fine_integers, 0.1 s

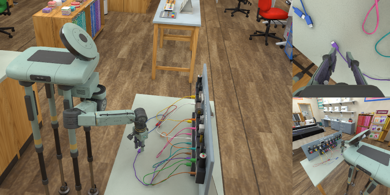R 546 -208 63, 0 13 -99, 71 -70 -9, 29. Base. Camera 730 -1613 1259, -10 85 -52, 99 13 3
54615,-20783,6320,-27942,-11588,-751,2939,0,0,0

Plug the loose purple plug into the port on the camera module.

54216,-20382,6120,-28587,-11930,-1454,2938,3,6,0
